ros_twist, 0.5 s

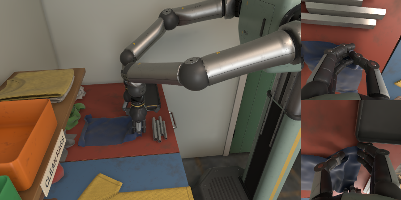R 603 -159 820, -6 -1 -100, -98 -17 6, 31, tips 0 -25 145, 23 24 146, 0 24 147, -23 24 147. L 586 3 830, 1 -2 -100, 3 100 -2, 0, tips 0 4 143, 23 1 143, 0 -12 147, -23 0 143. Base. Camera 577 799 1511, -5 -84 -54, -100 8 -3

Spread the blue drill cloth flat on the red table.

right_twist: {linear: {x: 0.000, y: -0.001, z: -0.001}, angular: {x: 0.00, y: 0.00, z: 0.00}}
right_gripper: {position: 0.005}
right_thumb: {thumb_x: 0.000, thumb_y: 0.034, thumb_z: -0.010}
right_index: {index_x: 0.000, index_y: -0.020, index_z: -0.005}
right_middle: {middle_x: 0.000, middle_y: -0.022, middle_z: -0.005}
right_ring: {ring_x: 0.000, ring_y: -0.022, ring_z: -0.005}
left_twist: {linear: {x: 0.000, y: 0.000, z: 0.000}, angular: {x: 0.00, y: 0.00, z: 0.00}}
left_gripper: {position: 0.000}
left_thumb: {thumb_x: 0.000, thumb_y: 0.000, thumb_z: 0.000}
left_index: {index_x: 0.000, index_y: 0.000, index_z: 0.000}
left_middle: {middle_x: 0.000, middle_y: 0.000, middle_z: 0.000}
left_ring: {ring_x: 0.000, ring_y: 0.000, ring_z: 0.000}
cmd_vel: {linear: {x: 0.000, y: 0.000}, angular: {z: 0.000}}
